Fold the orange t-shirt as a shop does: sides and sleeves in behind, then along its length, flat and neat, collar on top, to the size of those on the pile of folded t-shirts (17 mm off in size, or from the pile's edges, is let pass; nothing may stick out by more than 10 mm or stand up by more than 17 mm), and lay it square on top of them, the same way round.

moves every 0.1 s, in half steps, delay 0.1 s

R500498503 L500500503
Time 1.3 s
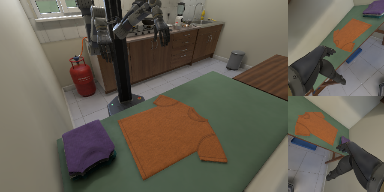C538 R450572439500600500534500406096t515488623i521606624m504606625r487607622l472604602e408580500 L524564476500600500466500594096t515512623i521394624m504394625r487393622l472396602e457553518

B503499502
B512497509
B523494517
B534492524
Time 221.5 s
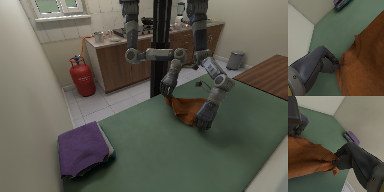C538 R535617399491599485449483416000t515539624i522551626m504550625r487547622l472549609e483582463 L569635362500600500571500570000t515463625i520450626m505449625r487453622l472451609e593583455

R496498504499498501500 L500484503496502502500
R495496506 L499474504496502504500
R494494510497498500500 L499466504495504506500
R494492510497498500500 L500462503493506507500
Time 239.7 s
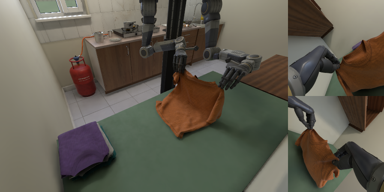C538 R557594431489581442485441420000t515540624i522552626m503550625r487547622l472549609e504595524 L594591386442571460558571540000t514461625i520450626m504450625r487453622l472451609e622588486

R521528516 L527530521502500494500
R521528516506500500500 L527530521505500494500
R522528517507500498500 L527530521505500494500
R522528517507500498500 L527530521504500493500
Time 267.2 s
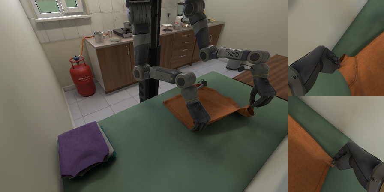C538 R563627352500600500551500414000t516538625i517551625m504546625r487547621l473549609e497594430 L640616378500600500484500599000t516460624i524449626m503453626r487453622l472451610e608582473

R496498504499500499500 L492492509499496499500
R496496504 L488488513499492499500
R495496506496500499500 L486486519499490499500
R495494509 L480486525496490499500
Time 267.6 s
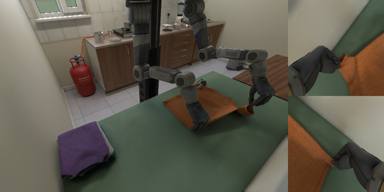C538 R563627353501600500551499414000t516538625i517551625m504546625r487547621l473549609e497594431 L639615379500600499480501598000t516460624i524449626m503453626r487453622l472451610e607584474

R495494512497500497500 L478484528496488499500
R494496510497500497500 L476484530496486499500
R494496510496500499500 L476486530496486499500
R494496510496500499500 L476492530496486499500
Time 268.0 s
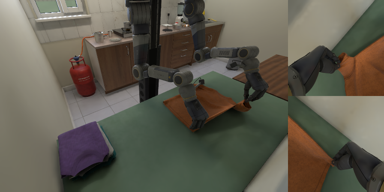C538 R562626355502600497551496414000t516538625i517551625m504546625r487547621l473549609e495595434 L634611385501600496471504596000t516460624i524449626m503453626r487453622l472451610e602588480

R494498510496500496500 L476494530496486499500
R494498510496500496500 L475496531496486499500
R492500512497500497500 L475496531496484496500
R494498510494500498500 L475496531496484496500
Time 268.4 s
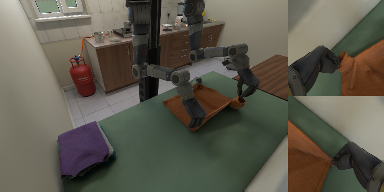C538 R561626356504600494551493414000t516538625i517551625m505546625r487547621l473549609e494595438 L629610391503600493461508592000t516460624i524449626m503453626r487453622l472451610e595592487

R494498510494500498500 L474496533494486498500
R494498513497500497500 L474498533494486498500
R492498512497500497500 L478500531494486498500
R494500510494500498500 L478502531496486496500
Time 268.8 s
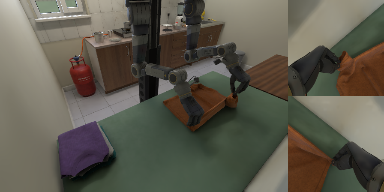C538 R560625359506599491551489414000t516538625i517551625m505545625r487547621l473549609e493595443 L624609398507599489451513586000t516460624i524449626m503453625r487453622l472451610e589594495

R494502510494500498500 L475508531496486496500
R494504510494500498500 L476512530496486496500
R494506510494500498500 L476516530494484495500
R495506512496500496500 L476518530494484495500
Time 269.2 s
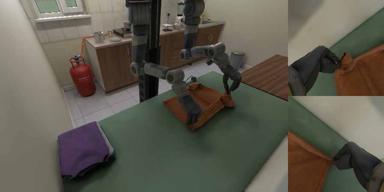C538 R558626360508599487550484415000t516538625i517551625m505545625r487547621l473549609e491595448 L619611404511598486442518579000t516460624i524449626m503453625r487453622l472451610e583595503

R495506512496500496500 L478520528494486495500
R494506510494500498500 L480522525496488496500
R494506510494500498500 L482522524496488496500
R495508509496500496500 L482524524494488495500
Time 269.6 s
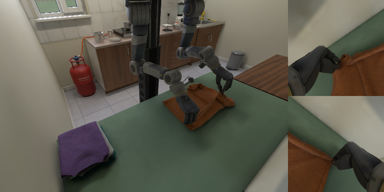C538 R557628362510598483550480416000t516538625i517551625m505545625r487547621l473549609e490595453 L615616410516597483434523572000t516460624i524449626m503453625r487453622l472451610e577595512

R495508509496500496500 L482526524494488495500
R494510510494500498500 L483528522495490493500
R495508509494500498500 L484530521495490493500
R498508509497500497500 L487528518496490496500
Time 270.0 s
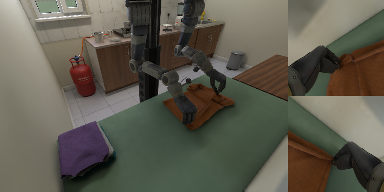C538 R556630364513597479549475417000t516538625i517551625m505545625r487547621l473549609e488594457 L611621415522596481429529565000t516460624i524448626m503453625r487453622l472451610e574593520

R498508506497500497500 L491524513496492496500
R496506504 L494518510497494497500
R497504503499500499500 L493512507499496499500
hold
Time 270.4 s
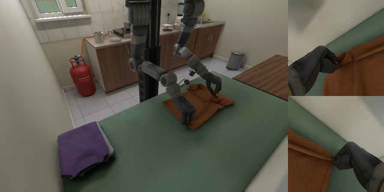C538 R556631365514596477549473417000t516538625i517551625m505545625r487547621l473549609e488593460 L609627418526594479426533559000t516460624i524448626m503453625r487453622l472451610e572592523

hold
hold
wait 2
R499498501 L503496500500502500500
L505492497
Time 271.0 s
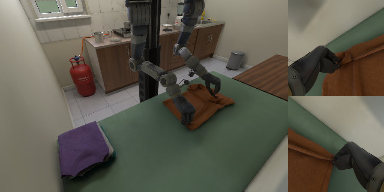C538 R556632365515596477549473417000t516538625i517551625m505545625r487547621l473549609e488593460 L609627418526594479426534558000t516460624i524448626m503453625r487453622l472451610e572592524

R497496497 L507486493503504503500
R496496496501500501500 L509480490504506504500
R496496496 L512476487504508504500
R496496496501500501500 L513474485503510505500
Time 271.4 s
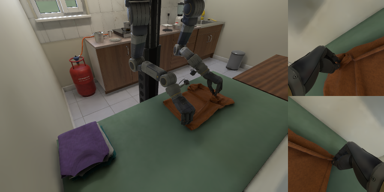C538 R555631364514596477549473417000t516538625i517551625m505545625r487547621l473549609e488593460 L610625416524595480428531561000t516460624i524448626m503453625r487453622l472451610e573593521

R496496496501500501500 L516474482503510505500
R494496495501500501500 L517478481506510505500
R495496493501500501500 L517480481506510505500
R497496495503500503500 L517482481503510505500
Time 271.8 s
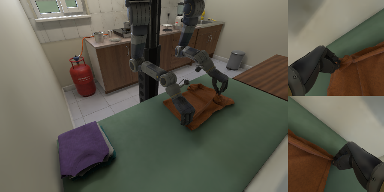C538 R554631363513597478549475417000t516538625i517551625m505545625r487547621l473549609e488594459 L614620412519597482431526568000t516460624i524448626m503453625r487453622l472451610e576594516

R496496496 L519484479504510504500
R494496495 L519486479504510504500
R494498495501500501500 L520488478504510504500
R496498496 L521488479504510504500
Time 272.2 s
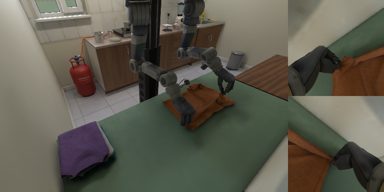C538 R554630362512597480549476416000t517538625i517551625m505544625r487547621l473549609e489594457 L618616407514598484436521574000t516460624i524448626m503453625r487453622l472451610e579595509

R495496493501500501500 L523488477504510504500
R495498493 L521490476504510504500
R496498496501500501500 L520494478503510503500
R496498499 L517496483503508503500
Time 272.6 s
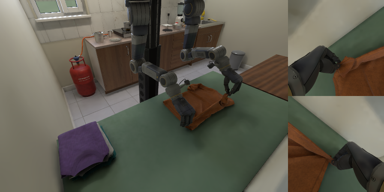C538 R553630360511598481550478416000t517538625i517551625m505544624r487547621l473549609e489594455 L622614402510599487442516580000t516460624i524448626m503453625r487453622l472451610e584595501

R496498499 L513496488501504501500
L508496494500502500500
L504496498500502500500
hold
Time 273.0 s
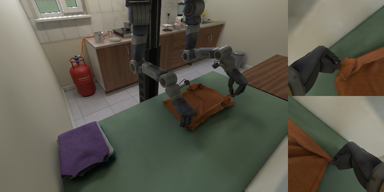C538 R553630360511598482550479416000t517538625i517551625m505544624r487547621l473549609e490594455 L625614398508599488445514582000t516460624i524448626m503453625r487453622l472451610e587595497

R499500499
hold
hold
hold
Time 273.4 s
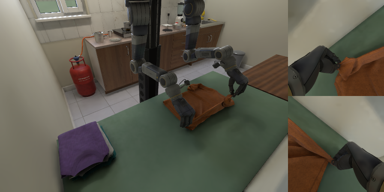C538 R553630360511598482550479416000t517538625i517551625m505544624r487547621l473549609e490594455 L625614398508599489445514583000t516460624i524448626m503453625r487453622l472451610e587595496

R499496501 L500492500
R501494501 L499484499
R504494501500500500500 L499474499
R504492501 L499468499
R504490501 L498466496
